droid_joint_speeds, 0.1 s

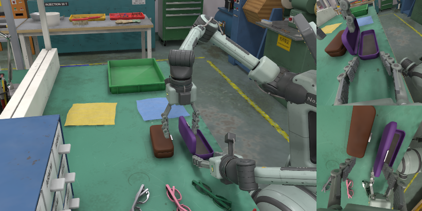R joints -42 137 51 95 -57 86 -28, 537 -242 96, -1 1 -100, -92 40 2, 80. L joints 103 22 -114 89 -6 44 -90, 491 -159 19, -31 -84 -44, -94 35 0, 65. Torso joints 206. Camera 1068 382 599, -52 -73 -45, -81 58 0

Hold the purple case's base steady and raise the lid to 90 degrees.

[0.07, 0.00, 0.01, 0.03, 0.04, 0.05, 0.03, 0.31, 0.00, 0.01, 0.00, 0.01, -0.01, -0.01, -0.01, 0.57, 0.000]
